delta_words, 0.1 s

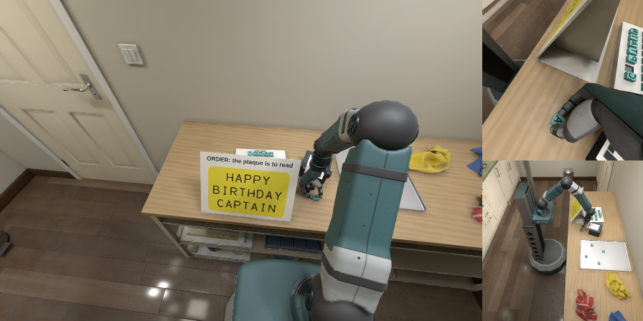R 315 724 403, 51 76 -41, -77 61 18, 10, tips 15 30 124, 16 65 125, 7 45 63. Base. Camera 747, 0 77 64, 100 0 0

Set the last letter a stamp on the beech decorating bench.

R right 0 tipaway 0 open 5t500497500i500504500m500500500 B500500500
